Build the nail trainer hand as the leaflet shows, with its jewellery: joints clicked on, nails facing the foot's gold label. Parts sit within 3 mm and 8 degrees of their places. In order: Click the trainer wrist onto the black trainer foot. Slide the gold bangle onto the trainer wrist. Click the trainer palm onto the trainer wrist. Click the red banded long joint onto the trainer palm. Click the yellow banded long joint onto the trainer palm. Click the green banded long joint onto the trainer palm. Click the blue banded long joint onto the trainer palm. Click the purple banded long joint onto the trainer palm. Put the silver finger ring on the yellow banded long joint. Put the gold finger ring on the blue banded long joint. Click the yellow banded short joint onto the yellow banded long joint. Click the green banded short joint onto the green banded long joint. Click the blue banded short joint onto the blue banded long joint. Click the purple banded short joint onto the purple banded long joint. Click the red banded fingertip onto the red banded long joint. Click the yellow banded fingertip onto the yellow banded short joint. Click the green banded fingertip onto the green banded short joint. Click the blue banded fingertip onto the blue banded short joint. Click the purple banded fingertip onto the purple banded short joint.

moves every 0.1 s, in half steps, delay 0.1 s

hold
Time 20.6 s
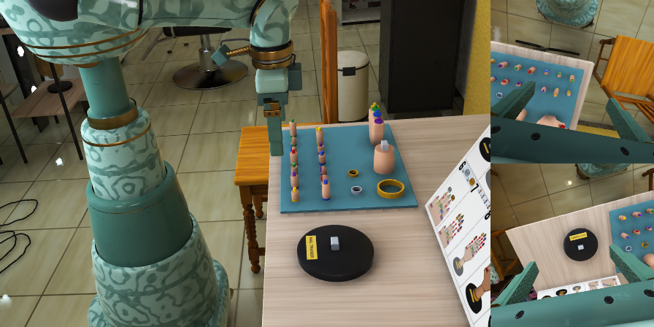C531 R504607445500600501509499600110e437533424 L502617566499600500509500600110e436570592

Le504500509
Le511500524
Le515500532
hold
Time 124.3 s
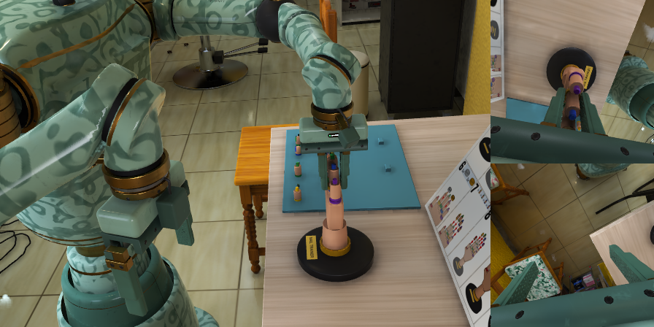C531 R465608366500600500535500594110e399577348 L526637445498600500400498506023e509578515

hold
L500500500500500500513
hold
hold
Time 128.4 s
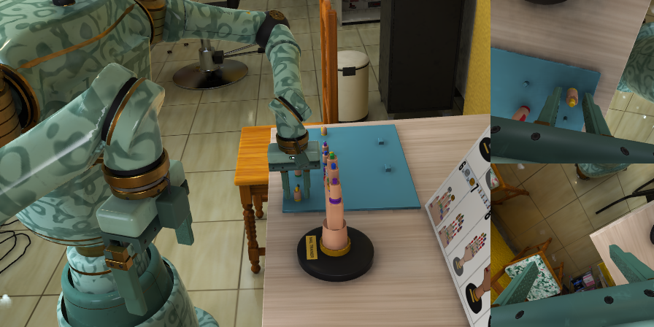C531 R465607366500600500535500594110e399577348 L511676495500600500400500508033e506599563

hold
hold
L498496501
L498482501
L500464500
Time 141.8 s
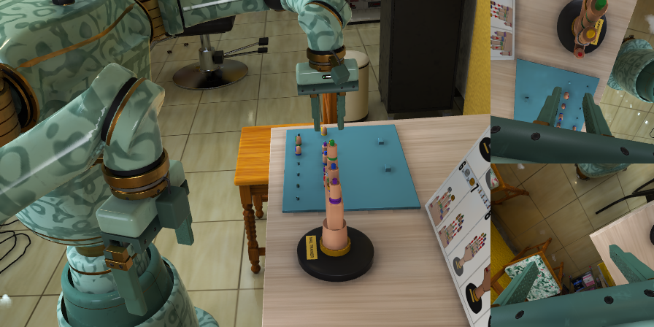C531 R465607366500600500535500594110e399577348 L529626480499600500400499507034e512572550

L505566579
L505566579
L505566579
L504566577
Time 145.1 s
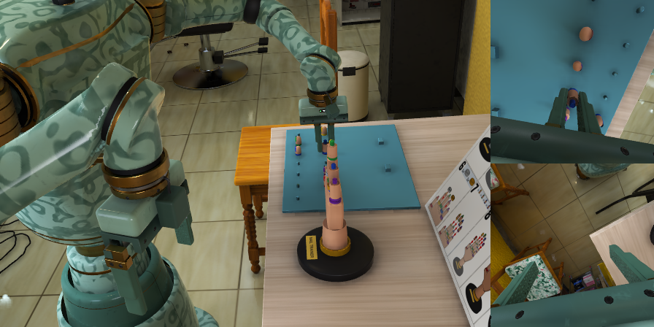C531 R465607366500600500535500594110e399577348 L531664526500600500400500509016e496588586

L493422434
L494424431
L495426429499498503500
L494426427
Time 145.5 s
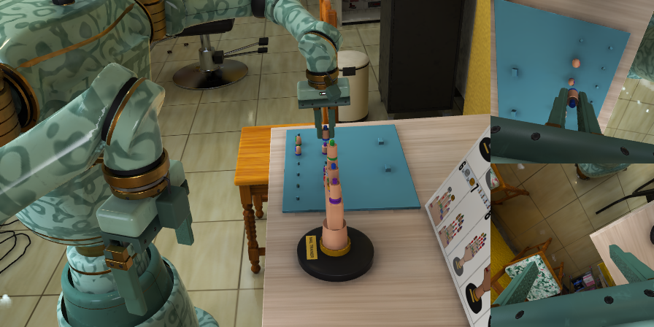C531 R465607366500600500535500594110e399577348 L530647511500600500400500508016e502583578

L493428425
L495430424
L494432422500498500500
L493436420
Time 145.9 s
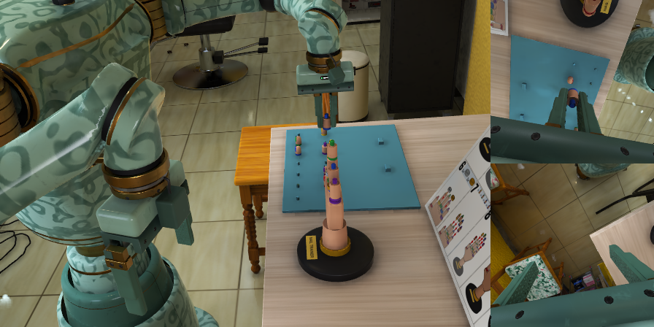C531 R465607366500600500535500594110e399577348 L529631494499600500400499507016e509576565

L494438418
L493440416498498501500
L493444413
L494450411
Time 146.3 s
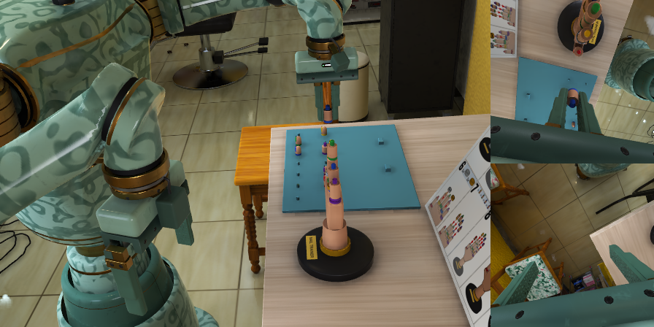C531 R465607366500600500535500594110e399577348 L528618476498600500400498506016e512569548

L492460407500500500500
L491472404
L493490413
L495510430
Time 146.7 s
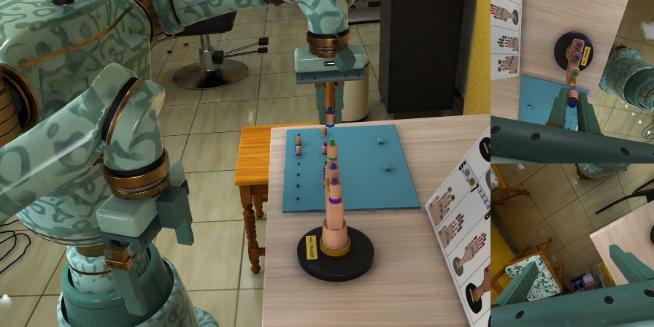C531 R465607366500600500535500594110e399577348 L527610455498600500400498506016e511562527

L498516456
L500510482
hold
L499500503
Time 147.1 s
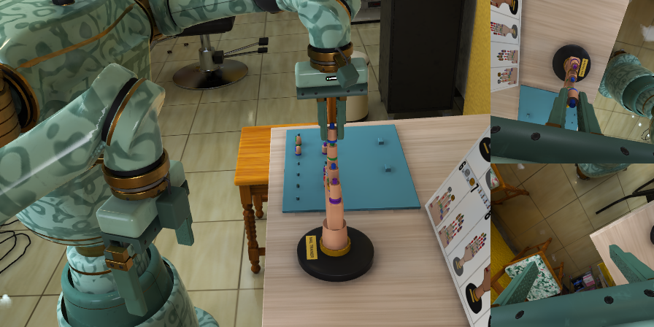C531 R465608366500600500535500594110e399577348 L526612447498600500400498506016e508563516

hold
L499508498
L501524493503498501500
L500538491
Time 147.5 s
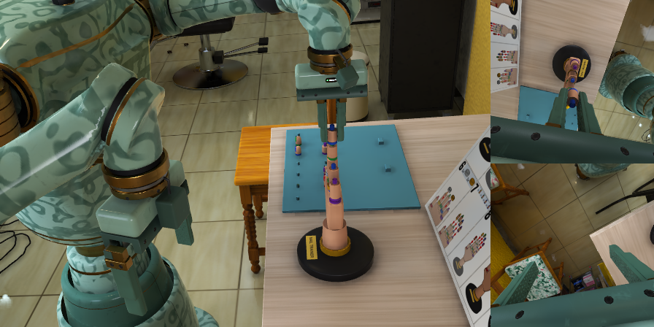C531 R465607366500600500535500594110e399577348 L526614446498600500400498506016e509564516

L500542496
L499536498
L498526501
L500520500
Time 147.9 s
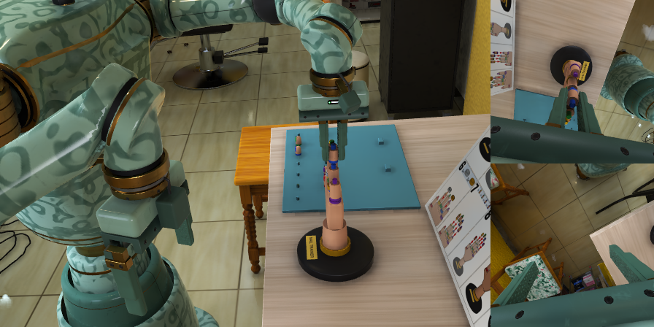C531 R465607366500600500535500594110e399577348 L526622445498600501400498505016e509568514

L500520500
L498520501
hold
hold
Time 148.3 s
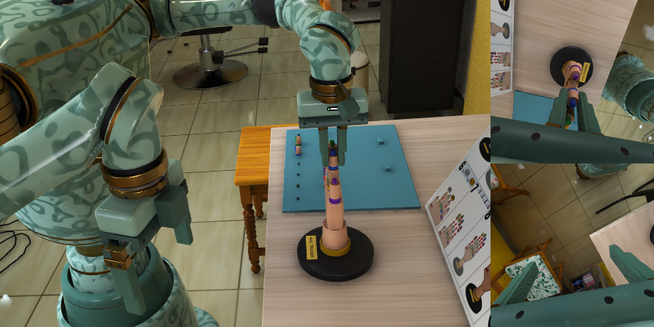C531 R465607366500600500535500594110e399577348 L526625445498600501400498505016e509570514

hold
hold
L500504500
L500500500
hold
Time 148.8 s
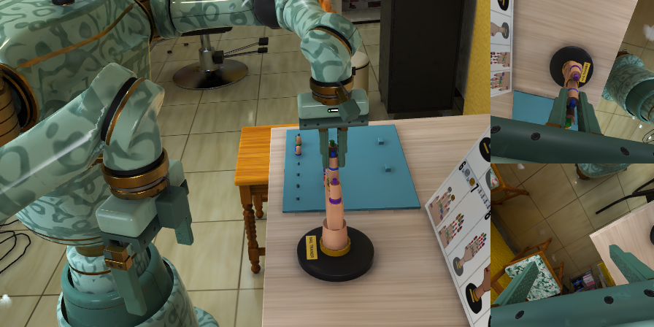C531 R465607366500600500535500594110e399577348 L526625445498600501400498505016e509571514

L498500501500502500513
hold
hold
L500498500
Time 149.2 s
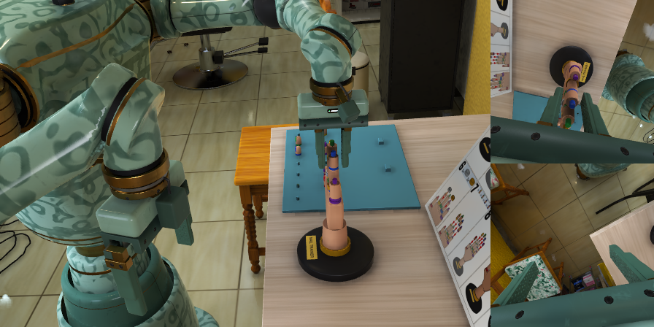C531 R465607366500600500535500594110e399577348 L526626445498600501400498506029e509571514

L500492500
L498470501
L498448505e499474503
L499438521e502470521
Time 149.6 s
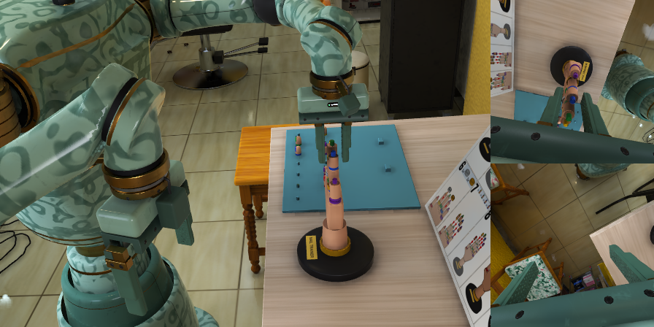C531 R465607366500600500535500594110e399577348 L526621445498600501400498506029e509569514

L503440541
L504464568
L505494588500500500500
L508518597
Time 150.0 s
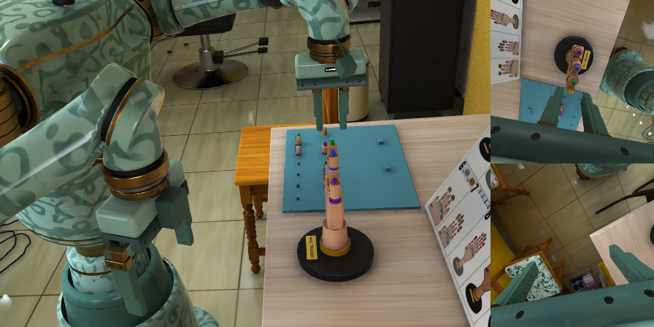C531 R465607366500600500535500594110e399577348 L527611456499600501400499506029e510563523

L506534598500500500505
L505544597
L506550594500502500500
L507554591
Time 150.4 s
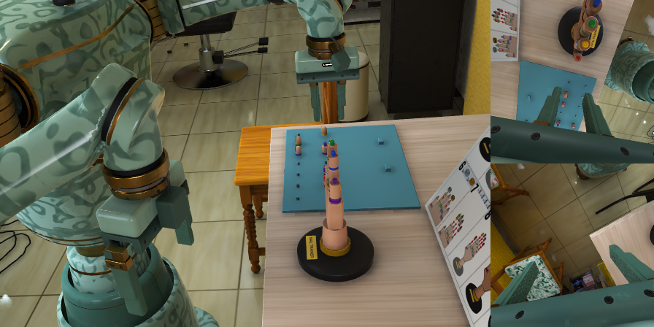C531 R465607366500600500535500594110e399577348 L528619477499600500400499506034e512567545

L506556589
L506558589
L505558588502502499500
L504560586
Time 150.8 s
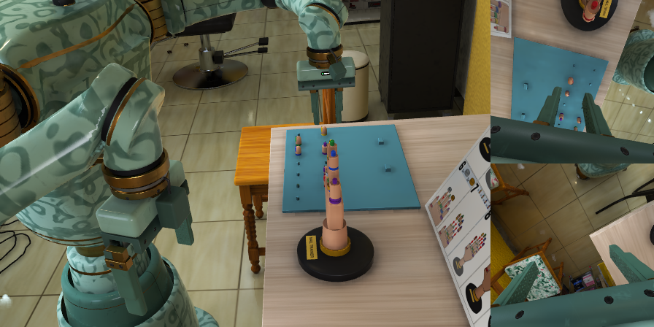C531 R465607366500600500535500594110e399577348 L530632497499600500400499507034e509574564

L506562585
L506562585500500500500
L505562583
L506564580
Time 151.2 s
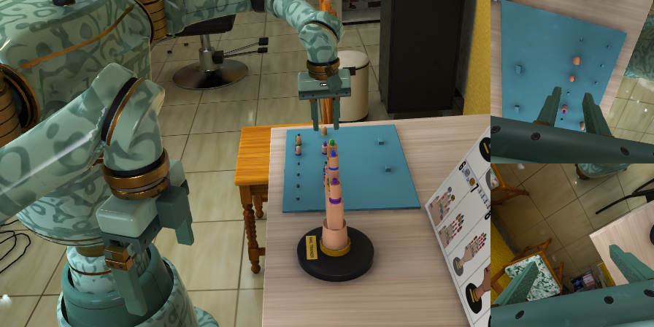C531 R465607366500600500535500594110e399577348 L531646516500600500400500508034e502580579

L506566580
L506566580
L505564579499502498500
L503554566
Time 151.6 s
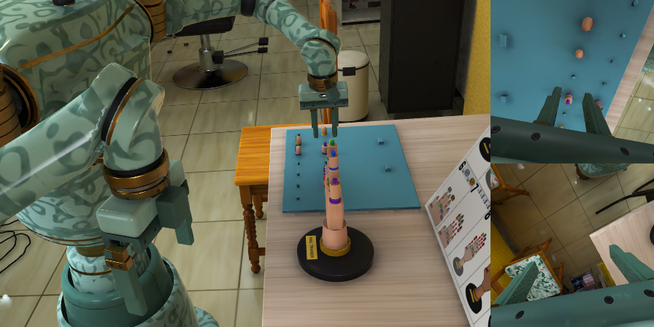C531 R465607366500600500535500594110e399577348 L532661534499600500400499508034e494584590

L503542550
L503522528
L500506509
hold
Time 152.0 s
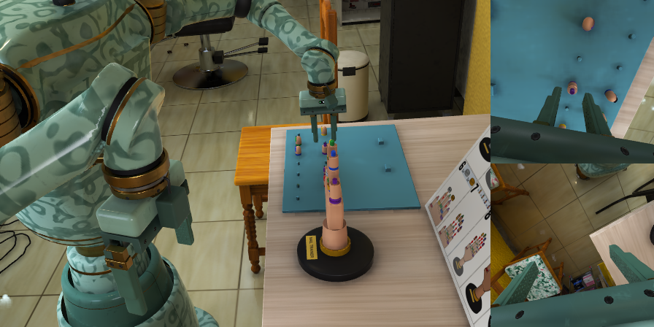C531 R465607366500600500535500594110e399577348 L533668543500600499400500509034e490586594

hold
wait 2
L499498498
hold
hold
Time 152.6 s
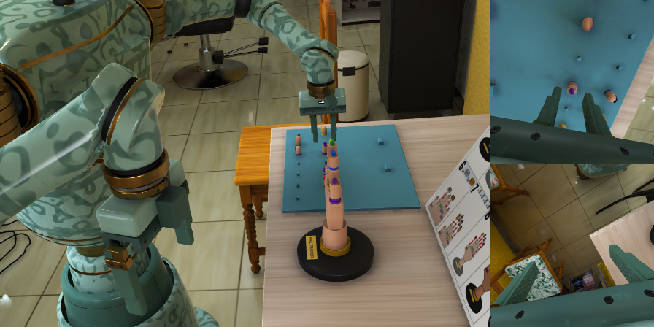C531 R465607366500600500535500594110e399577348 L532668543500600499400500509034e489586594

hold
L500514500
L500530500
L500532500
L500526500
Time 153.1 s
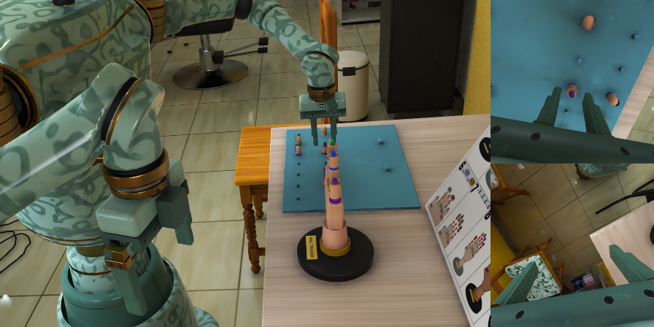C531 R465607366500600500535500594110e399577348 L532671543500600499400500509034e490588593

L498518501
L498508501
L500502500
L500500500
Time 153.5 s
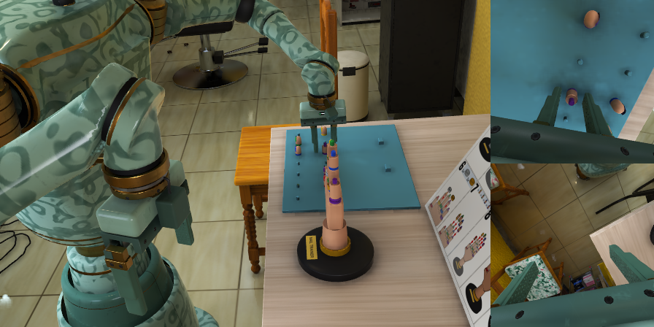C531 R465607366500600500535500594110e399577348 L532676543500600500400500509034e491589593

hold
L498500501500500500466
hold
L500498500
hold
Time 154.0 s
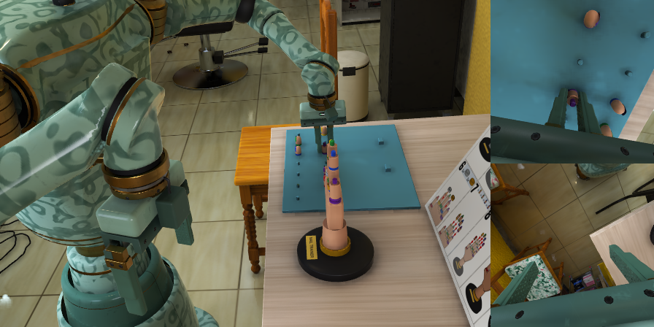C531 R465607366500600500535500594110e399577348 L532676543500600500400500509016e491589592

L500496500
L499480498
L499460494
L496440475
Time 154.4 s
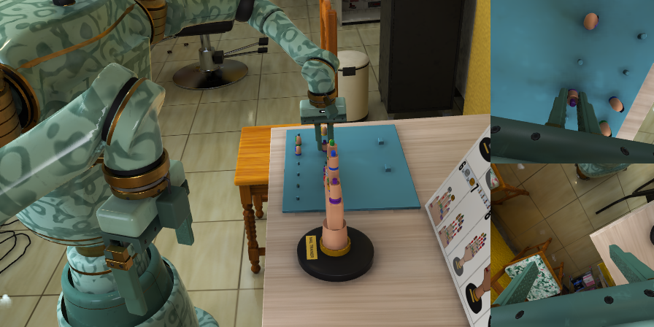C531 R465607366500600500535500594110e399577348 L532673542500600499400500509016e490589593

L496426453
L495422437
L495422429501498502500
L495424424
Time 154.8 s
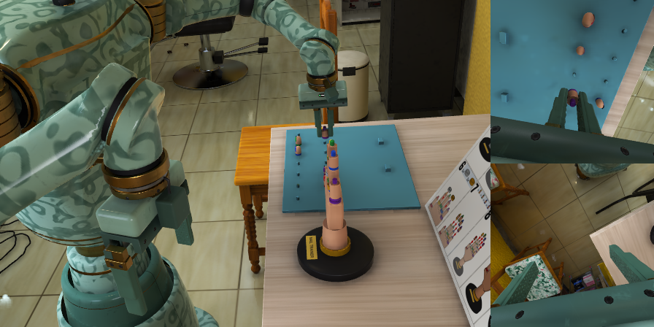C531 R465607366500600500535500594110e399577348 L532657531500600499400500509016e493585591

L494426422
L493428420
L492430419
L493434416
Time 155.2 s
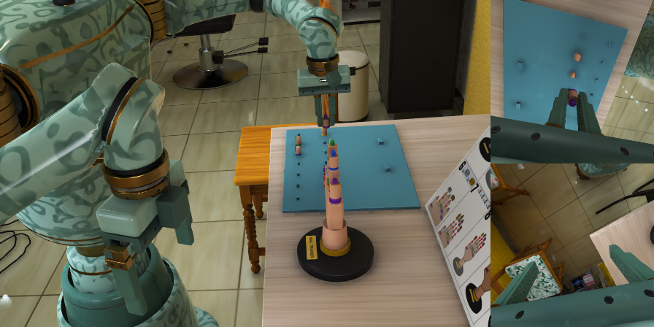C531 R465607366500600500535500594110e399577348 L531641514500600500400500508016e501580581

L492434414501498502500
L492436414
L493440412498498501500
L493442412
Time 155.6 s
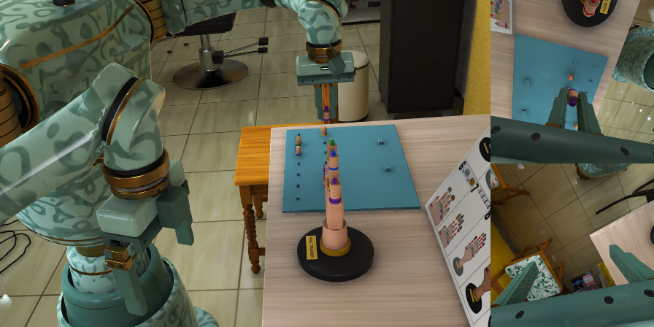C531 R465607366500600500535500594110e399577348 L529627495499600501400499507016e509574565

L492444410
L492448405
L493454404500498500500
L492462403
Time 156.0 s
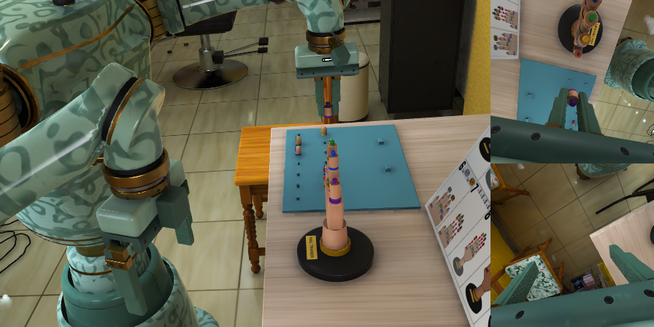C531 R465607366500600500535500594110e399577348 L528615474498600500400498506016e512567546

L492470401
L492484398
L493502400
L494520418
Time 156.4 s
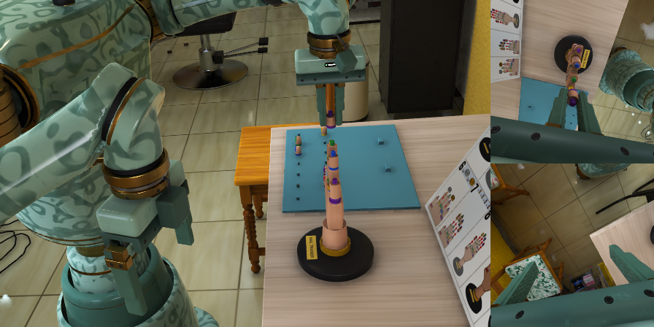C531 R465607366500600500535500594110e399577348 L527610452498600501400498505016e510562523

L497530441
L499522471
hold
L501502502498500501500
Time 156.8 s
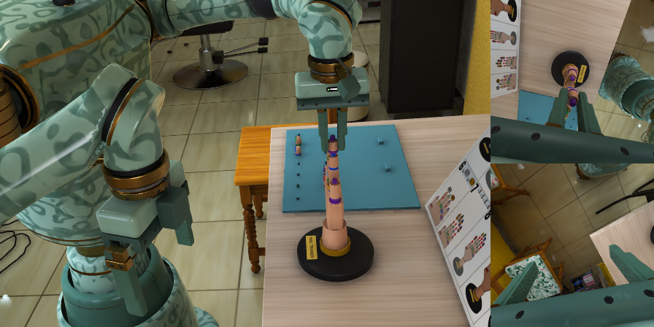C531 R465608366500600500535500594110e399577348 L526614441499600500400499505016e506564509

hold
hold
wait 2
L499498503
hold
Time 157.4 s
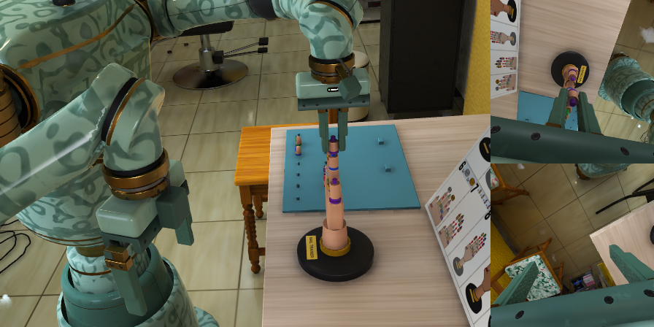C531 R465607366500600500535500594110e399577348 L526614441498600500400498505016e506565510

L499500503
hold
hold
L498498501
L498508496
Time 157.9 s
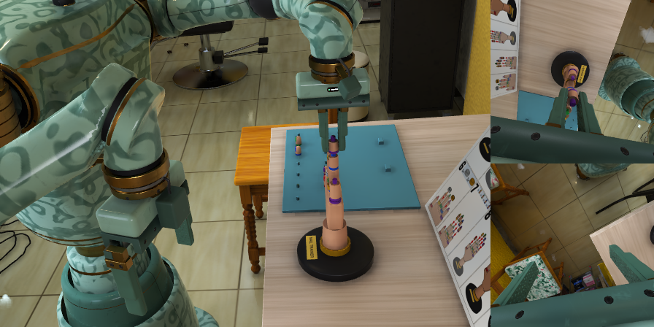C531 R465607366500600500535500594110e399577348 L526615441498600500400498505016e507565510

L499524489
L501540488
L501548493
L500544500
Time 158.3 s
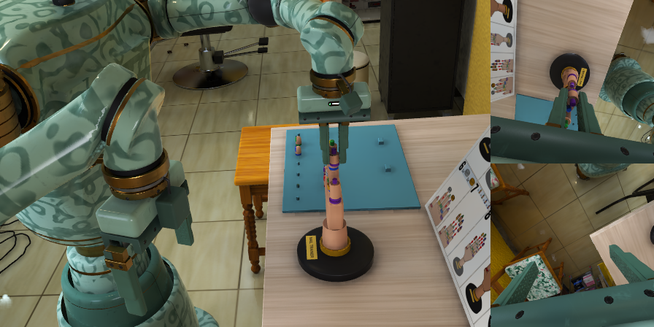C531 R465608366500600500535500594110e399577348 L526621439498600500400498505016e506568508

L498530501
L500522500
L500524500
L498520501
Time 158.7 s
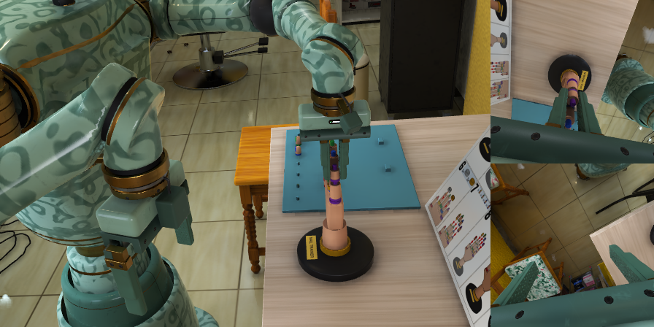C531 R465607366500600500535500594110e399577348 L526628439498600500400498505016e507572508

hold
L500514500
hold
L500506500
